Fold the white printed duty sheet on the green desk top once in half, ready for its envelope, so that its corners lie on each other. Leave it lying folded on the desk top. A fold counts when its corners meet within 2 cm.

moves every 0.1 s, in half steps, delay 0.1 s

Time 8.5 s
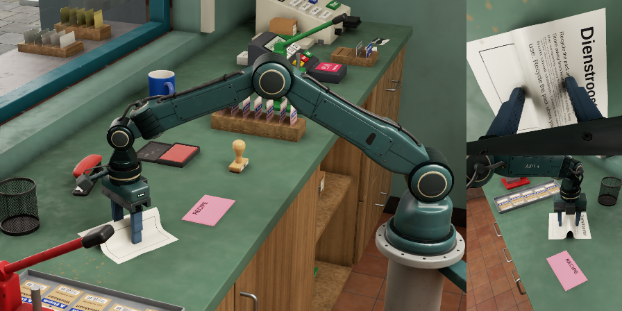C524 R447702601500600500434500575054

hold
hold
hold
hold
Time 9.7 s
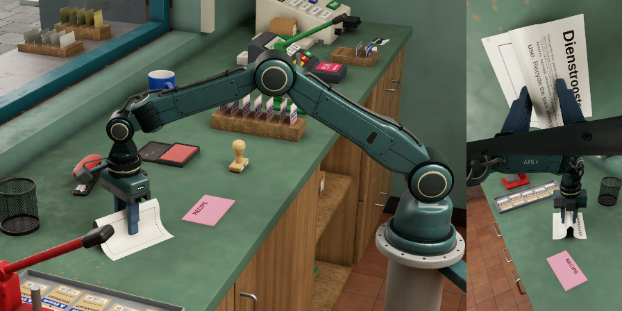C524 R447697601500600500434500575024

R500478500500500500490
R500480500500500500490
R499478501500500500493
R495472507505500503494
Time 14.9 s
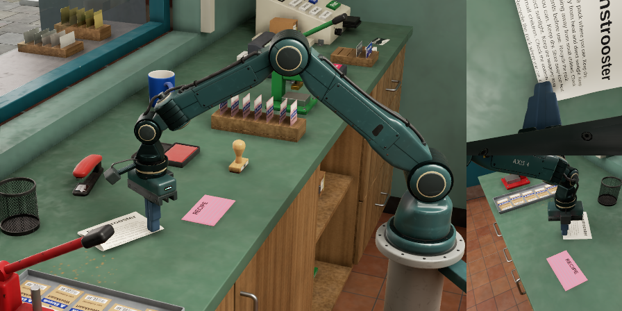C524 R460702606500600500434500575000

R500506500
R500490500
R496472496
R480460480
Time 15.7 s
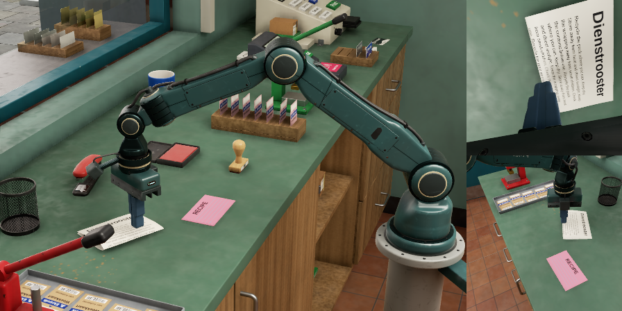C524 R449695595500600500434500575000

R440516454
R466528474
R485536486
R495534497
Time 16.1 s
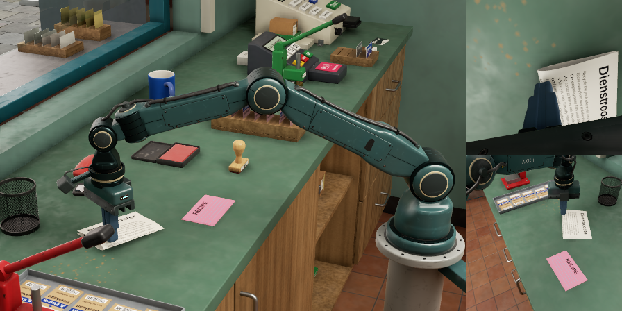C524 R441698589500600500434500575000

R497526500
R500516500
hold
hold
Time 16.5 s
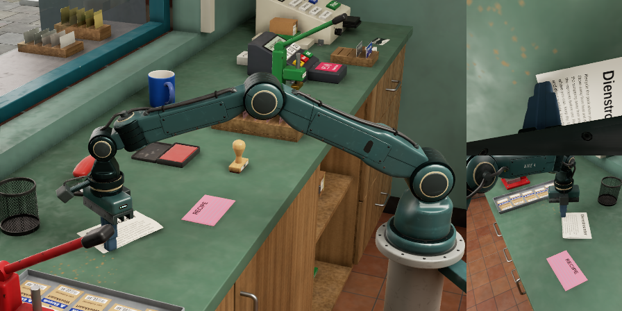C524 R440702589500600500434500575000

hold
hold
R501486501
R503464503500500500530
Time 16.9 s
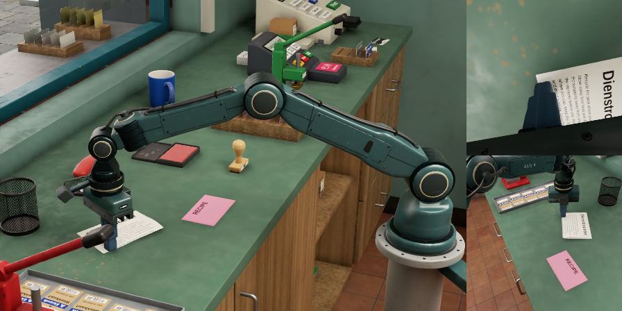C524 R440702589500600500434500575000

R506432510500500500500
R516418521500500500540
R526408541500500500540
R535414557500500500540
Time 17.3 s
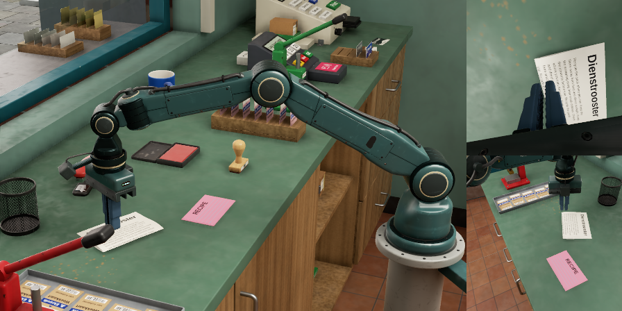C524 R442689592500600500434500575016

R537424572500500500540
R534436574500500500540
R527452567500500497540
R518468551500500497524
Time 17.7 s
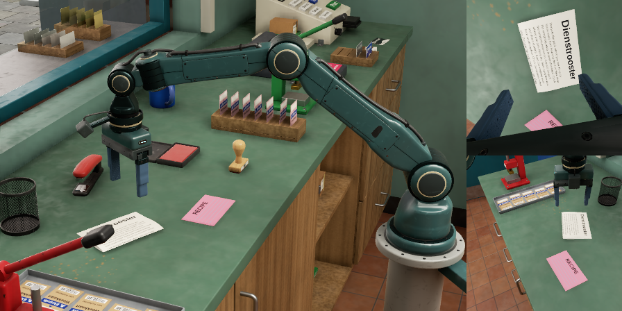C524 R449674606499600500434500575096

R510486529
hold
R500500500
hold
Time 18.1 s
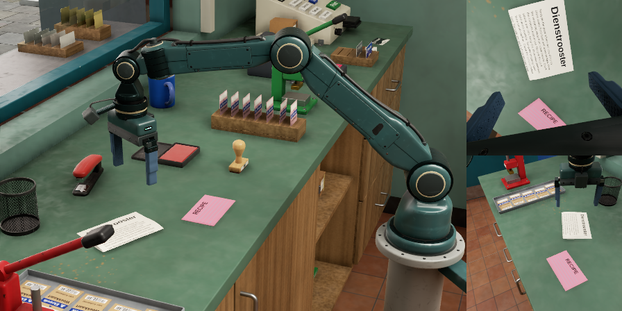C524 R451671611501600500434501575110

hold
hold
hold
hold
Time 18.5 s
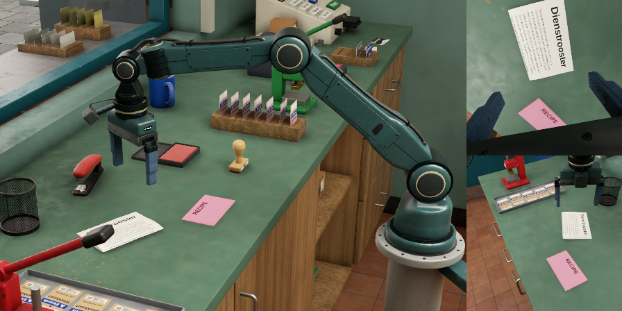C524 R451671611501600500434500575110

hold
hold
hold
hold
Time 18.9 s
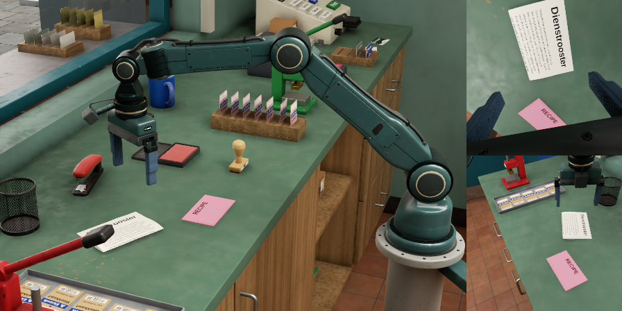C524 R451671611501600500434500575110

hold
hold
hold
hold
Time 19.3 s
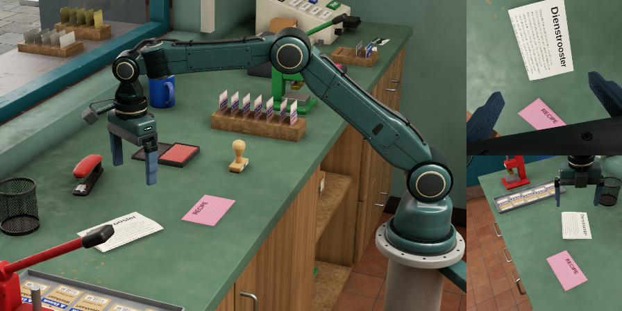C524 R451671611501600500434500575110

hold
hold
hold
hold
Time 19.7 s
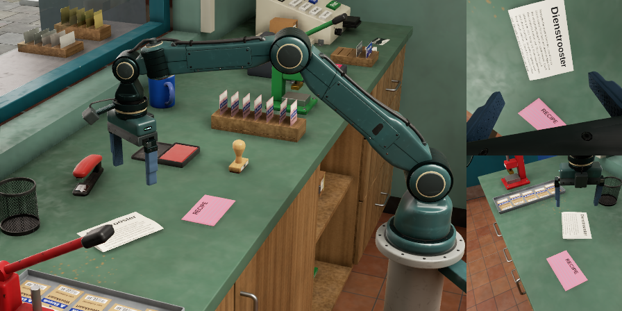C524 R451671611501600500434500575110

done
